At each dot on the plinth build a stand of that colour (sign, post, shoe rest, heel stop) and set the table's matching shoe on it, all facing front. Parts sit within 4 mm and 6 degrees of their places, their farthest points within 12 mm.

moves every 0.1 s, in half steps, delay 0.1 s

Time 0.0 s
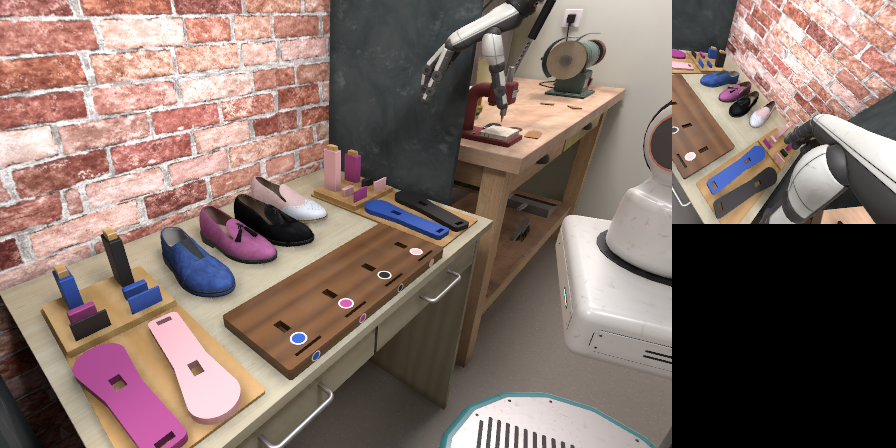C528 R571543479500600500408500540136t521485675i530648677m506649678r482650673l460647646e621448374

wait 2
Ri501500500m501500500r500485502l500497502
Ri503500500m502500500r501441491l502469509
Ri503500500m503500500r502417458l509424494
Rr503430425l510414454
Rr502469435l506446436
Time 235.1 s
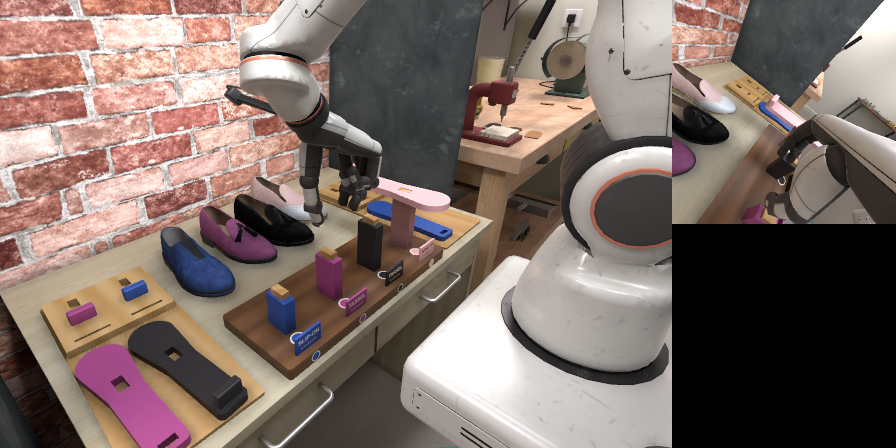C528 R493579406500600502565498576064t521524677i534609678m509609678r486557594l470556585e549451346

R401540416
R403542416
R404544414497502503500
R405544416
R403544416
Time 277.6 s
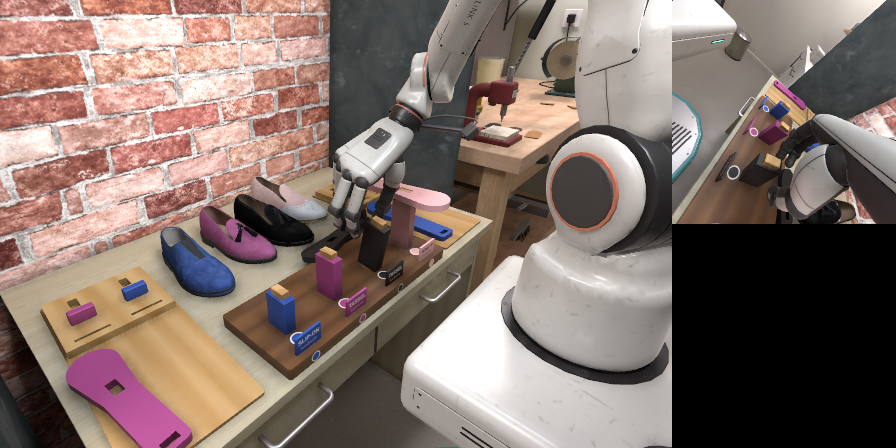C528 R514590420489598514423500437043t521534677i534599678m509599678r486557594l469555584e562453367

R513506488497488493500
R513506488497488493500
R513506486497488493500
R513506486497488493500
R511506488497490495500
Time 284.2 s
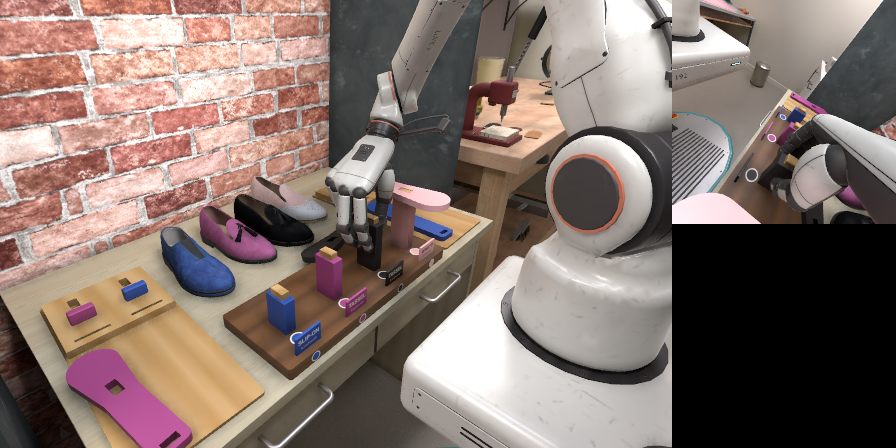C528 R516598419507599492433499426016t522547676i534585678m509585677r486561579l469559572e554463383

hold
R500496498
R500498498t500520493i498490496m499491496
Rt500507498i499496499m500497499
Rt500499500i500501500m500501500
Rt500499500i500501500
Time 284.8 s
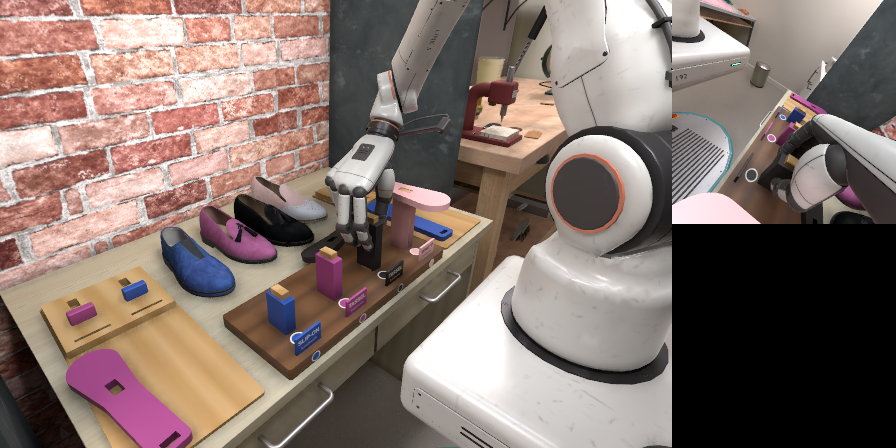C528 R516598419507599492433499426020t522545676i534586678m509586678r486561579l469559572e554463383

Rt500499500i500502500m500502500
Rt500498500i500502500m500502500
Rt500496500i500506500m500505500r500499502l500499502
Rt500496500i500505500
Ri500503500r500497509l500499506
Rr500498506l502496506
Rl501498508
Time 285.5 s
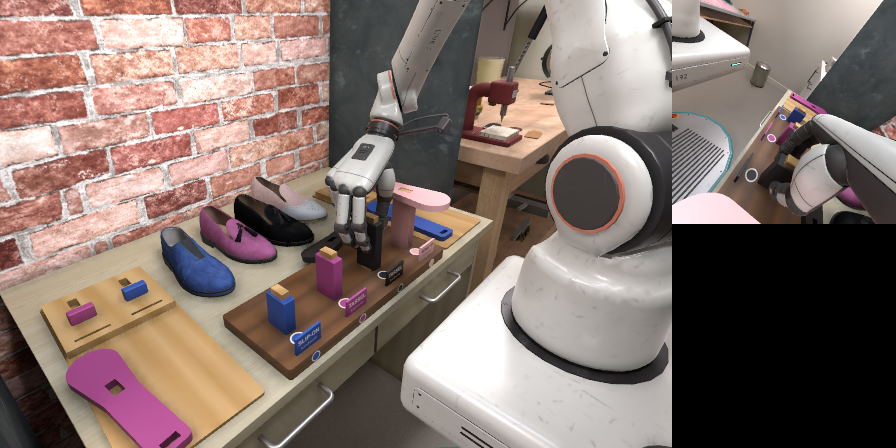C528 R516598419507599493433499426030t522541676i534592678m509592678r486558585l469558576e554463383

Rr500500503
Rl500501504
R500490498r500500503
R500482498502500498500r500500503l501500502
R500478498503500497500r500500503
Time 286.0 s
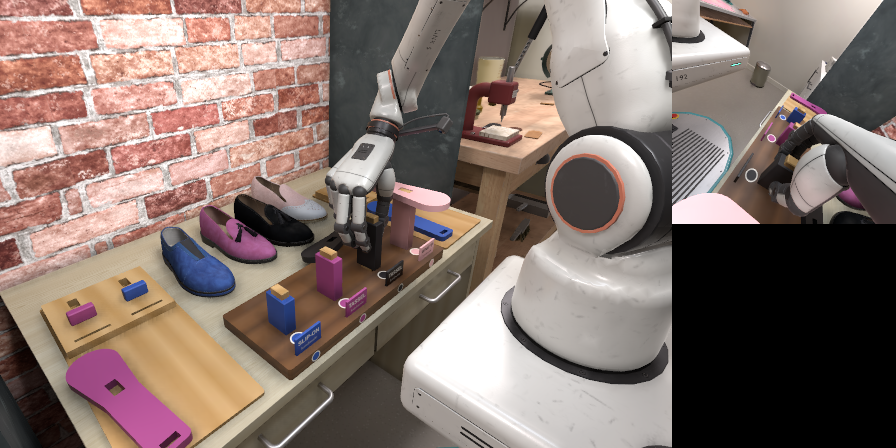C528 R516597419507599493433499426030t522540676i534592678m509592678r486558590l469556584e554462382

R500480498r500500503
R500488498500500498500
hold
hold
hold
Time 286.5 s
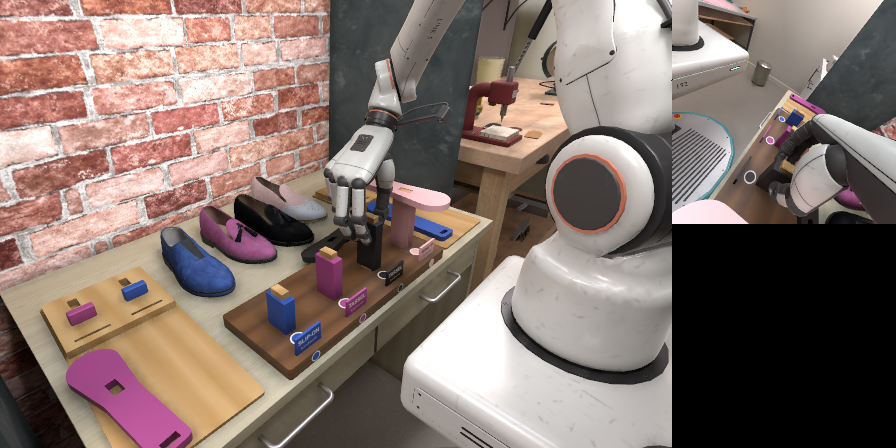C528 R516593419509599494433502426030t522540676i534592678m509592678r486558594l470556585e555460380

hold
Rt500502500i500497500m500498500
Rt500504500i500495500m500495500
Ri500494500
Rt499504500i500494500m500495500
Rt499503500i500494500m500495500
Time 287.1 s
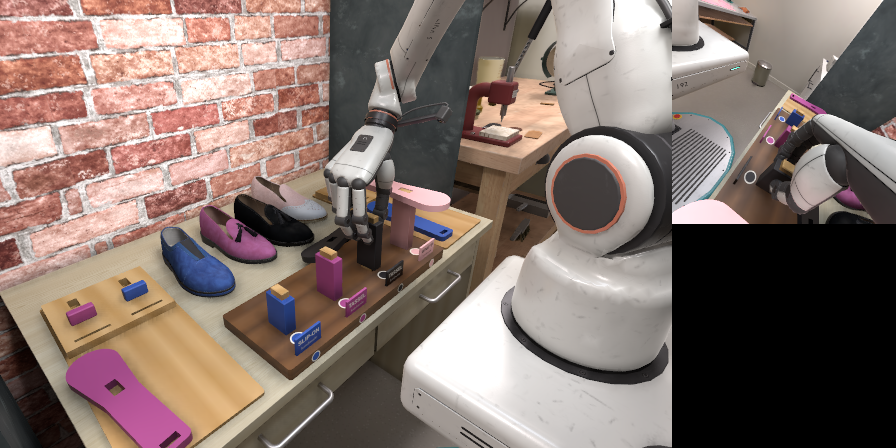C528 R516594419509599494433501426021t522544676i534587678m509587678r486558594l470556585e555460380

Rt499500500i500499499m500495500
Rt501509497i499495498m500497498r500500499l500500499
Rt502520494i498491497m499493496r500500496l500500496
Rt503529490i498486496m499489494l501500496
Rr500500496l501501496
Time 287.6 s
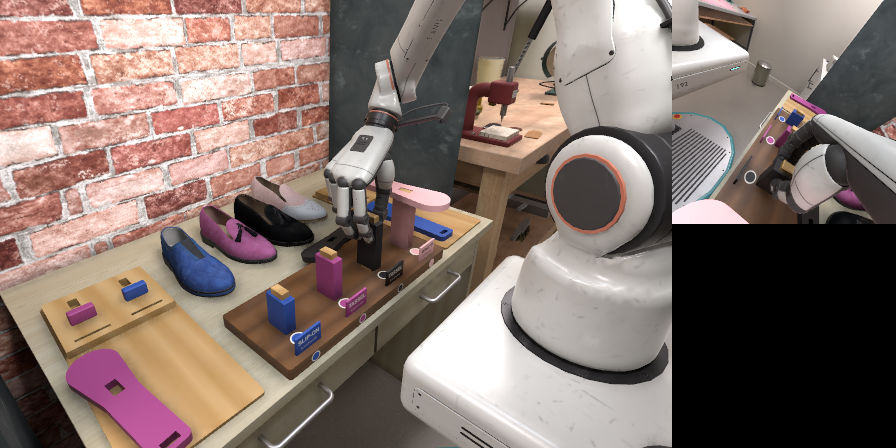C528 R516594419509599494433501426017t521546676i534584678m509585677r486557590l470556581e555460380

Ri497486495m499488495r500500496l501501496
Rt503527491i497486495r500500496
Rr500501496l500501497
Rr500501496l500501497
R500502500
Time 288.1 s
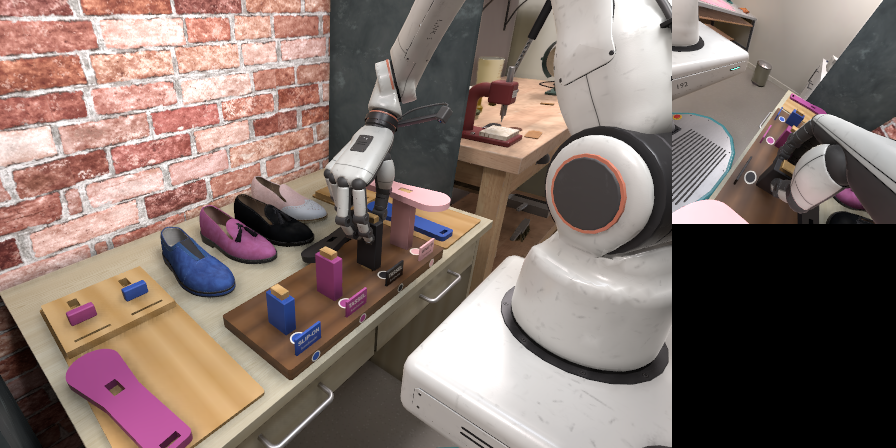C528 R516594419509599494433501426017t521546676i534584678m508584677r486558584l470558576e555461380

R500506498502500500500r499501496l500501497
R500510498
R502514498
R502518498m500488495r500502498l500501499
R502520498502500500500
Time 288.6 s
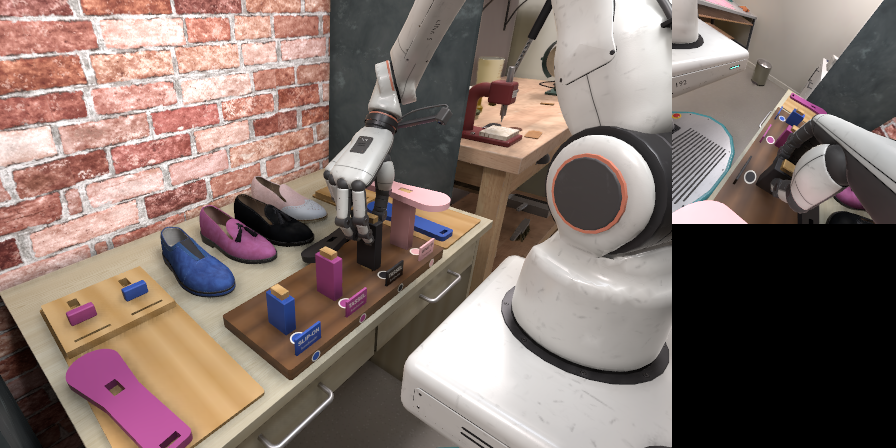C528 R516595419509599494433502426016t522546676i534584678m508584677r486559580l469559573e554461380

R502520498
R502518498
R504518499
R505520497502500500500
R503520497
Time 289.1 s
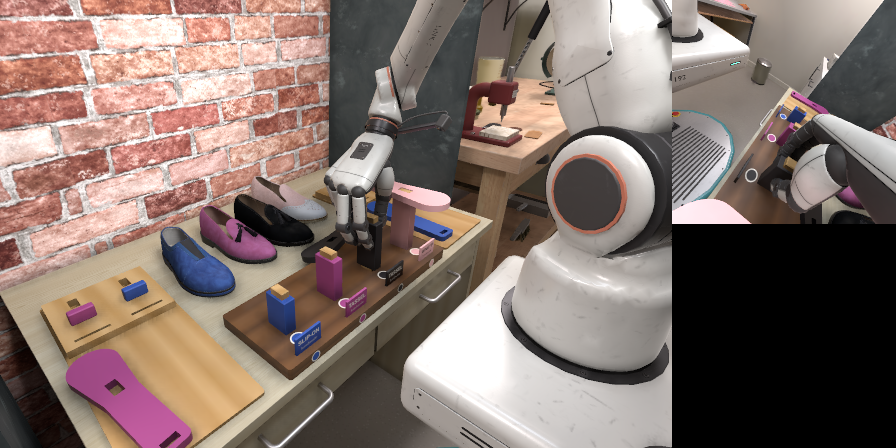C528 R516598418508600495433502426016t522546676i534584678m509584677r486560579l469560573e554461381

R502520498
R502520498
R504518499
hold
R502510498
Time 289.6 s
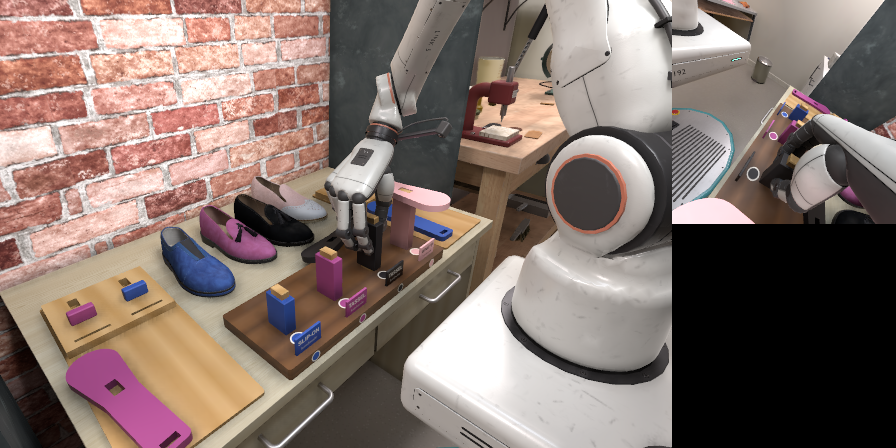C528 R516600418508600495433502426016t522546676i534584678m509584677r486560579l469560573e554462382

R502510498
hold
hold
R502504498
R502500500
R500498500
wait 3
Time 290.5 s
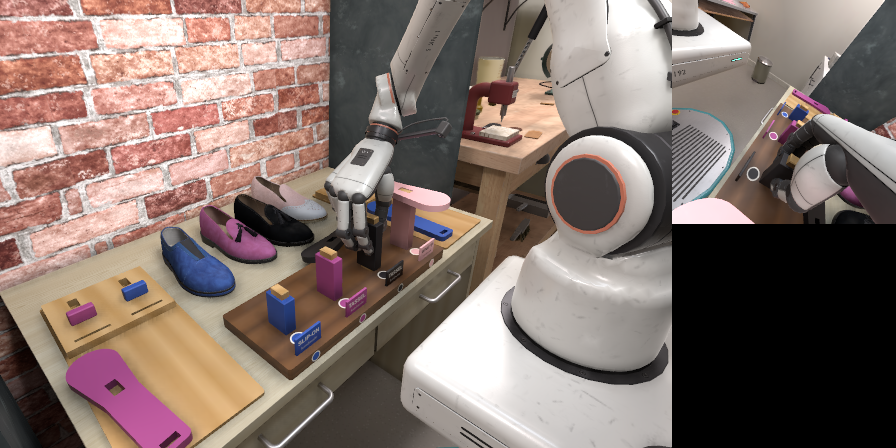C528 R516600418508600496433502426019t522545676i533585678m509585678r486560579l469560573e554462382

Rt501521493i498490496m499491496
Rt500507498i499496499m500497499
Rt500499500i500501500m500501500
Rt500499500i500501500m500501500
Rt500498500i500502500m500502500
R502500498t500498500i500502500m500502500
Rt500496500i500506500m500505500r500499502l500499502
Rm500505500r500496504l500500504
Rt500499500r500498508l500498505
Rr500499506l501497508
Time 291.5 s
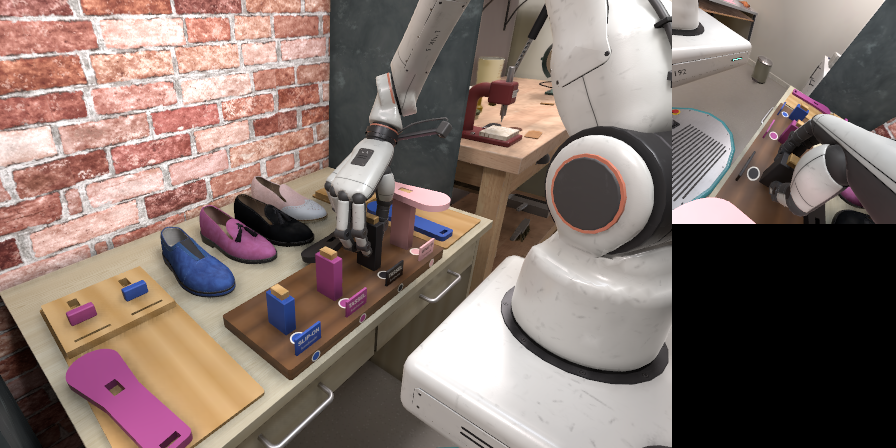C528 R516600418508600496433502426030t521540676i533592678m509591678r486558583l468559575e554462382

Rr500500504l502497505
Rr500500503l501500503
R500498500r500500503l501500503
R500490500r500500503
R500484498502498500500r500500503
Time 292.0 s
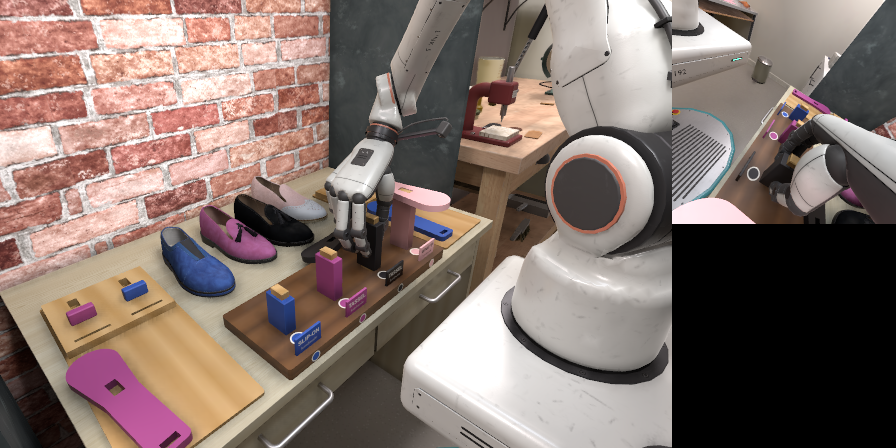C528 R516600418508600496433502426030t522541676i533592678m509592678r486557590l470556583e554462382

R500480498502498498500r500500503l500499501
R500480500
R500478500500498498500
R502482500
R500488500
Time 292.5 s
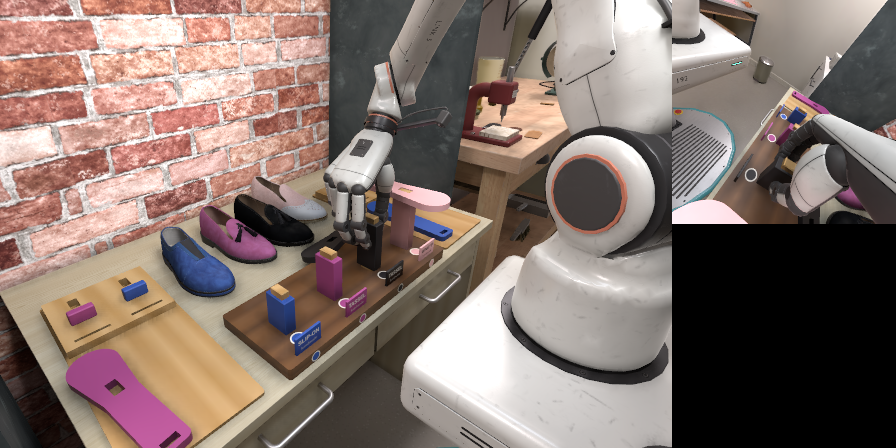C528 R516594418510600497434504425030t522541676i533592678m509592678r486557593l469555585e555460378

R500496500500500498500
hold
hold
R502498498t500502500i500497500m500498500
Rt500504500i500495500m500496500
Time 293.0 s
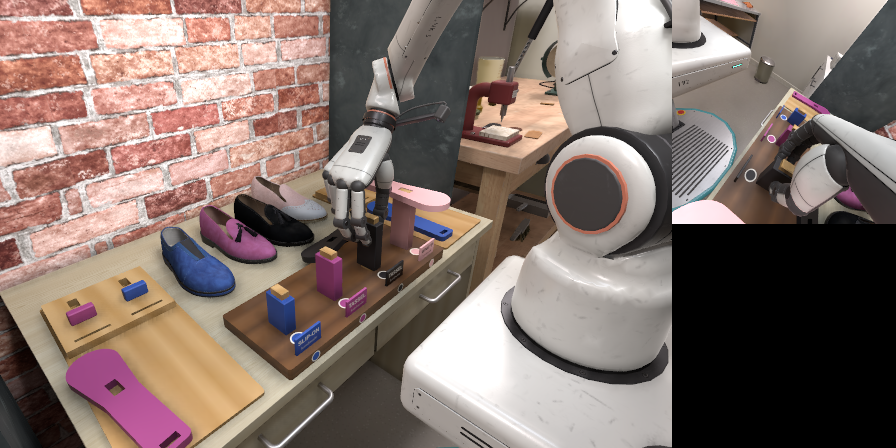C528 R516594419511599497434505425030t522541676i533592678m509592678r486557594l469555585e555460378

Ri500495500m500496500
Rt500504500i500494500m500496500
Rt500503500i500497500m500496500
Rt500499500i500500499m500495500
Rt500501500i500497499m500500499
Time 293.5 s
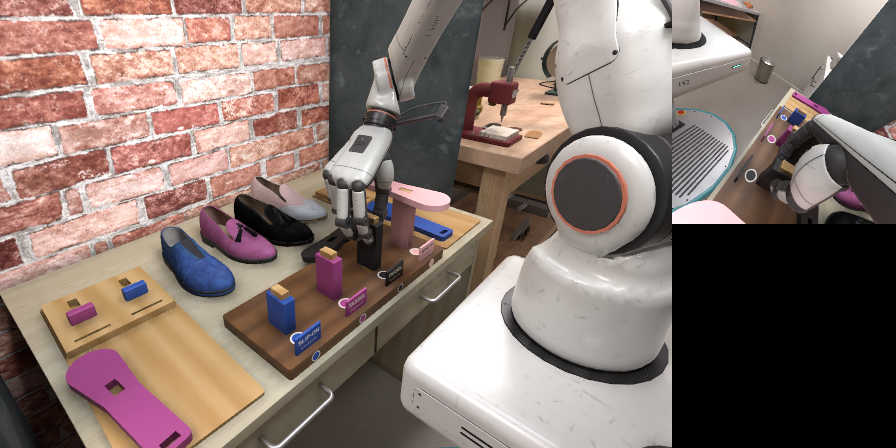C528 R516594419510599497434505425020t522545677i534587679m509586678r486557594l469555585e555459378

Rt501511497i499492498m500496498r500500498l501500498
Rt502523493i498488497m499492496r500500496l501501496
Rt503529490i497485495m499488495r500500496
Rr500500496l501501496
Rr500500496l501501497
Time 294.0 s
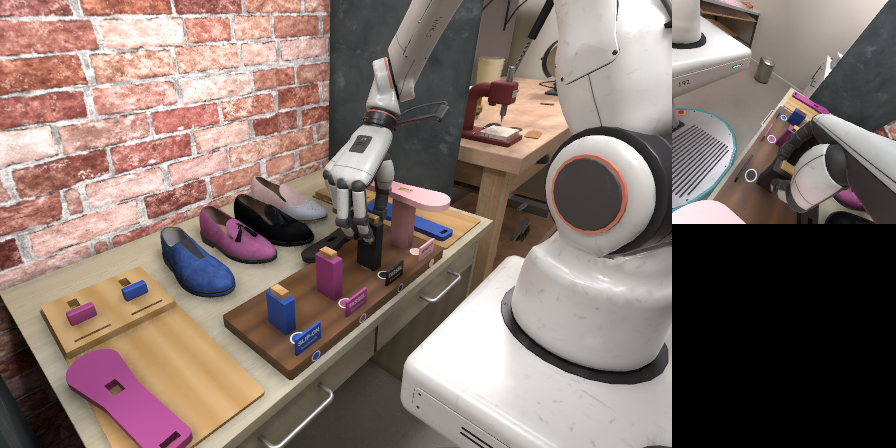C528 R516594419510599497434505425017t522547676i533585678m509585677r486557590l470556581e555460378

Ri498485495r500500496l501501497
Rr500501496l500501497
hold
R500500498r499501496l500501497
R500506498
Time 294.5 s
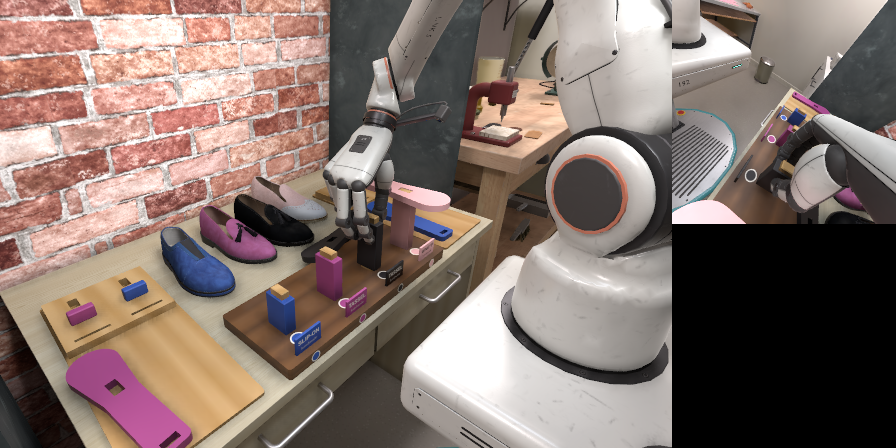C528 R516594419510599497434505425017t522547676i534585678m509585677r486558584l470558576e555460378

R502512498r499501497l500501497
R502518498
R502522498502500500500r500502498l500501498
R502524498
R504524499
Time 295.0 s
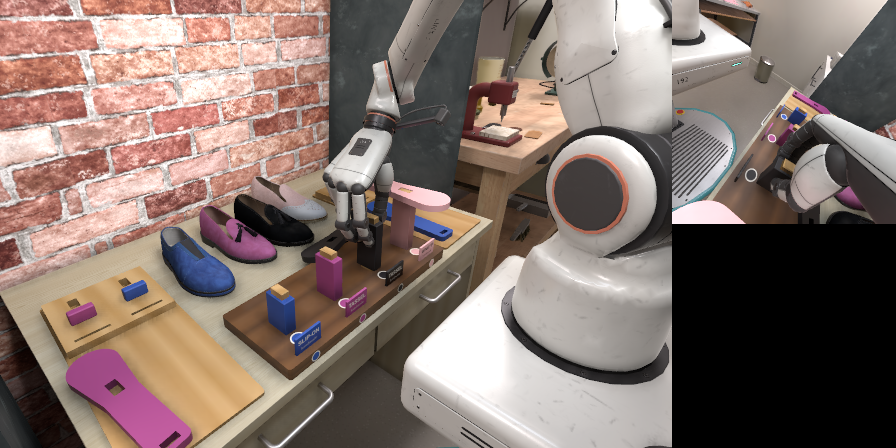C528 R516596419510599498434505425016t522547676i534585678m509584677r486560580l469559572e554460379

R505526497
R505524497500502500500
R502518498
R502512498502500500500
hold
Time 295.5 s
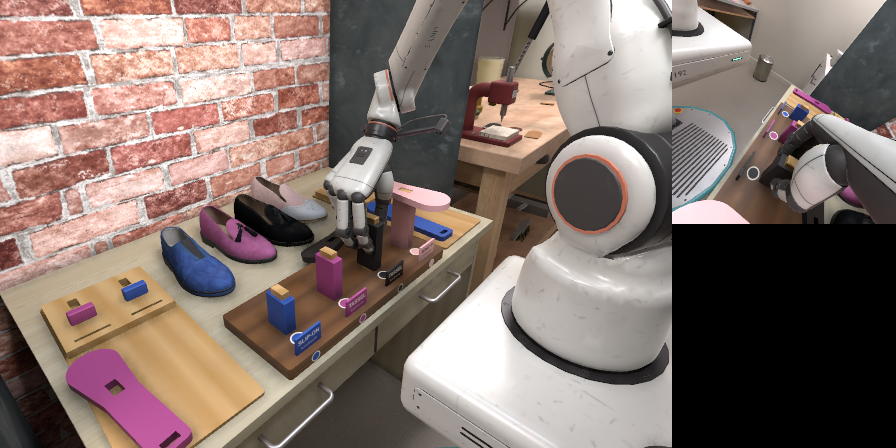C528 R516599418510599497433505426016t522547676i534584678m509585677r486560580l469560572e554461381

hold
R502504498
R502500498
Rt502527491i497485495m500490497r499501499
hold
hold
R500500498
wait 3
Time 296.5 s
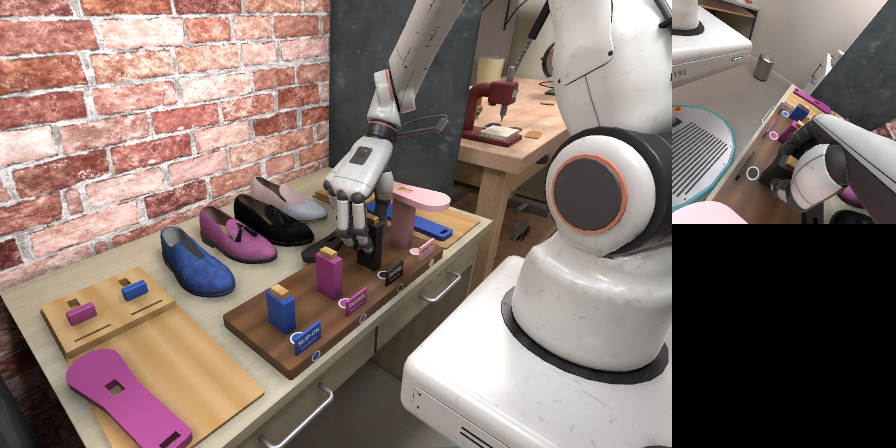C528 R516599418510600498433505426019t522545677i534585679m509585678r485561579l469560572e554461380

Rt501517495i499491497m499494498
Rt500503500i500498500m500499500
Rt500499500i500501500m500501500
R502500500t500499500i500502500m500502500
Rt500499499i500502499
Rt500498500i500502500m500502500r501500500l499500500
Rt500494500i499507500m500506500r501499502l500498503
Rt500496500m500506500r501499505l500498505
Ri500504500r501496507l501497508
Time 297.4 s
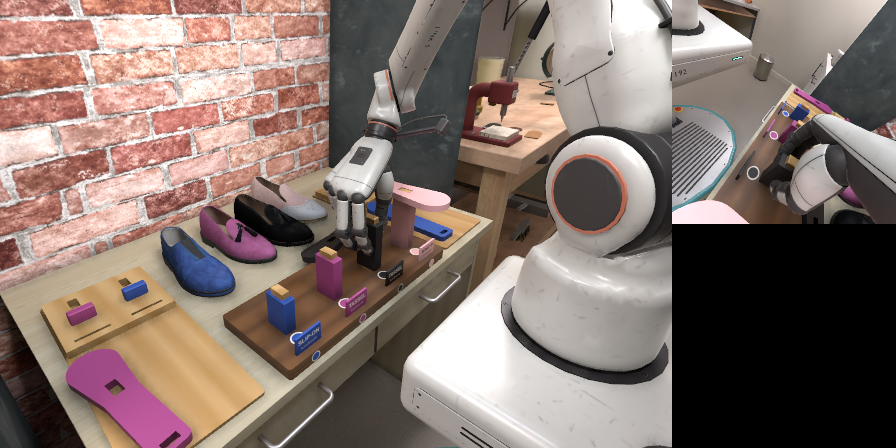C528 R516599418510600498433505426029t522541677i533591678m509591678r486560581l468558573e554461380

Rr499498509l501499504
Rr499499506l501500502
Rr499500506l501500502
R500494498500500502500r500500503
R502482498501500504500r500500503l500500502
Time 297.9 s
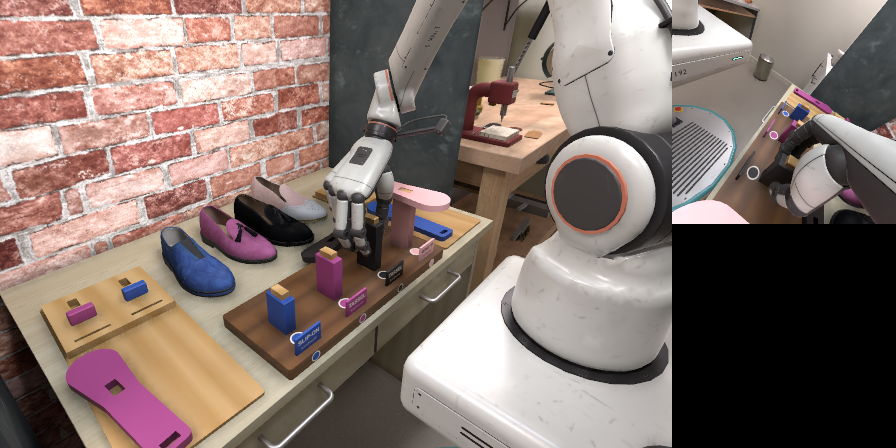C528 R516599418510600498433505426032t522540676i534593678m509593678r486557592l469557580e554461380

R504470499501500504500l500500502
R502462498501500504500l500500502
R502460500501500504500l501500502
R502458498501502506500l501499502
R502460498501502506500
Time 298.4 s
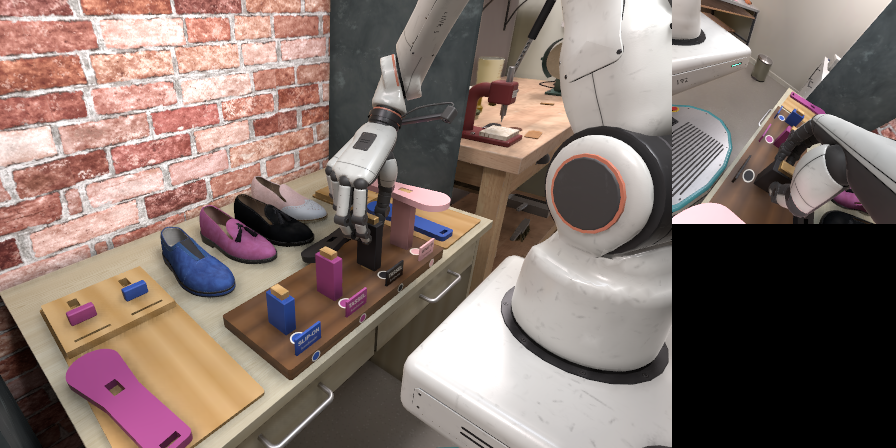C528 R516590419505600500433503426032t522540676i534593678m509593678r486557594l469556583e558457374

R502462498501500504500
R502466500499500504500
R500470500499500504500
R502478498
R500488498
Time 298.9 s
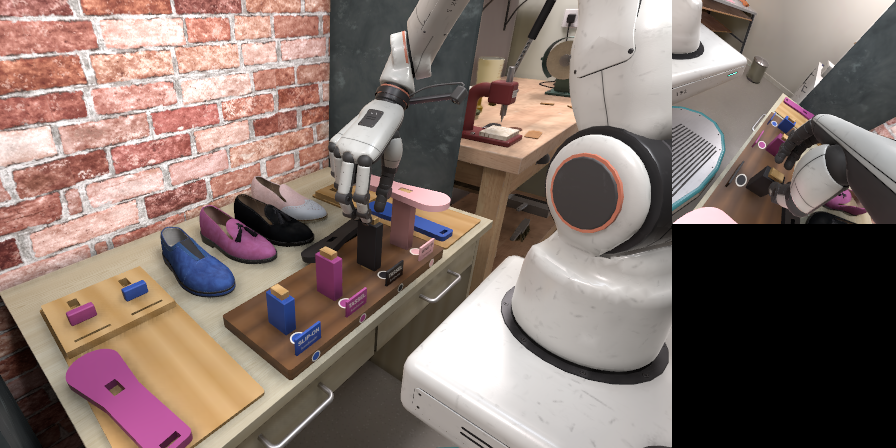C528 R516581418500600500432500426032t522540676i534593678m509593678r486557594l470556584e560454368

R500496498500500500500
hold
hold
Rt500503500i500495500m500496500
Rt500504500i500494500m500495500
Ri500494500m500495500
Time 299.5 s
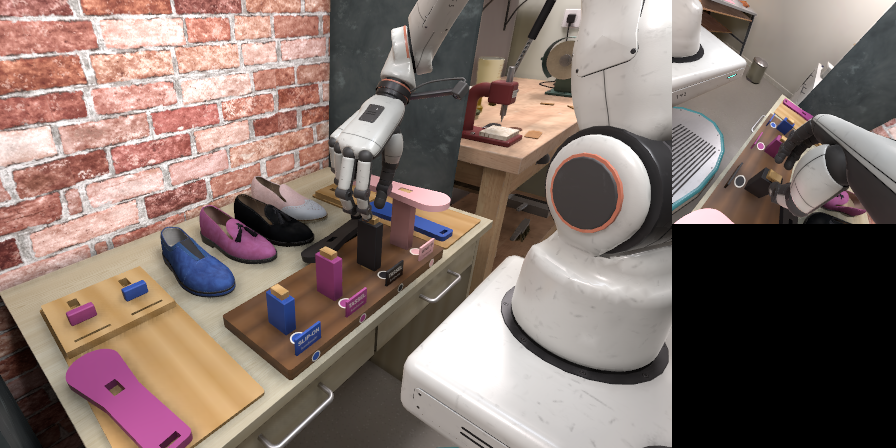C528 R516580418500600500432500426028t522541676i534591678m509591678r486557594l470556584e560454368

Rt500503500i500494500m500495500
Rt500503500i500494500m500495500
Rt500503500i500494499m500495500
Rt499503500i500494499m500495500
Rt499503500i500495500m500495500
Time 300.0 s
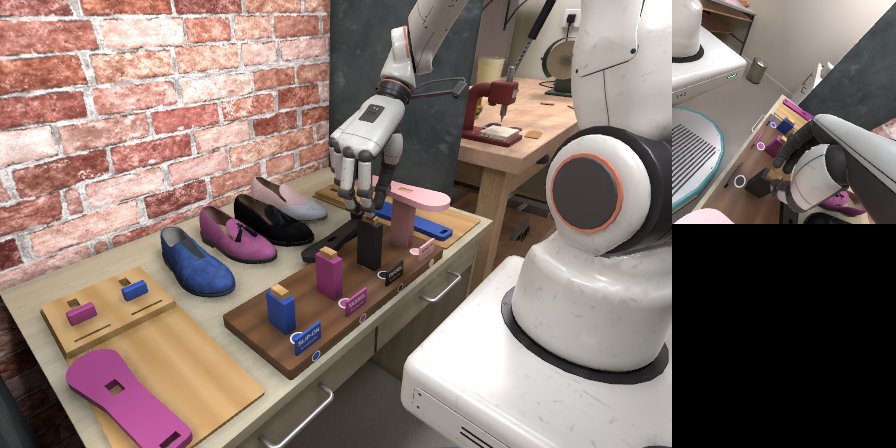C528 R516580418500600500432500426015t522546676i534581678m509583678r486557594l470556584e560454368

Rt500504500i500496500m500495500
Rt500504500i500496500m500495500
Rt500504500i500496500m500495500
Rt500504500m500495500
Rt500504500m500497500
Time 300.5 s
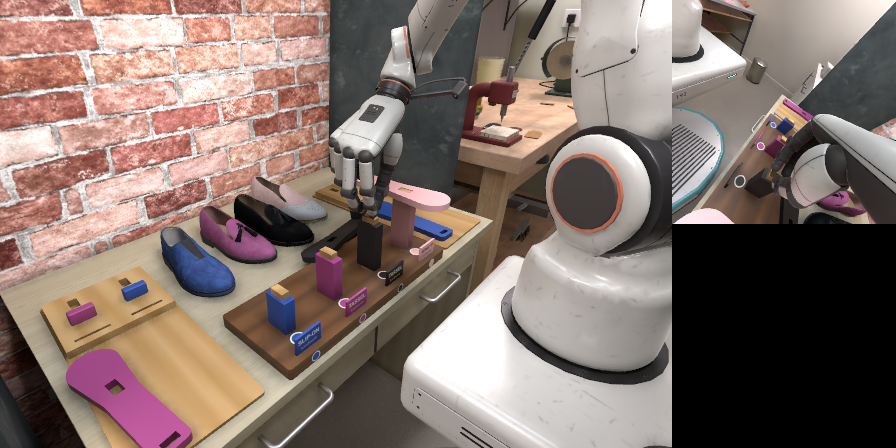C528 R516580418500600500432500426002t521552676i534575678m509575678r486557594l470556584e560454368

Rt500504500
Rt500504500
Rt500504500
R500502500t500501500i500499500
R500506500t501508497i499495498m499496497r500500498l500500499
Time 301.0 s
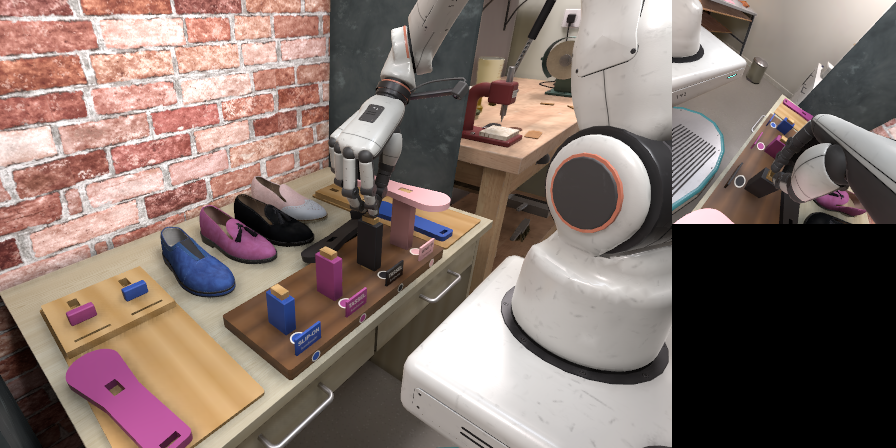C528 R516580418500600500432500426000t522557677i534574678m509573678r486557594l470556584e560454368

R502508498t502517493i497491496m499491495r500500496l501500496
R502510498t502523491i497489495m499489494r500500496l501501496
R502510500t501514495i498492497m499492497r500500496l502501496
R502514500t501506498i499496499m500497499r500500496l501501496
R502518498t500503500i499498500m500499501r500501496
